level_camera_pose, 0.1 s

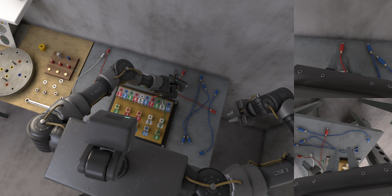R 370 1041 224, -31 95 -3, 11 0 -99, 21. L 154 1181 507, 39 60 69, 87 1 -50, 22. Base. Camera 1238, -4 95 30, 100 4 0
R592760306469595497511500401021 L539795377539560569587501450022 B500500500

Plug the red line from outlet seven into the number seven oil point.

L539795377540560569587500450022
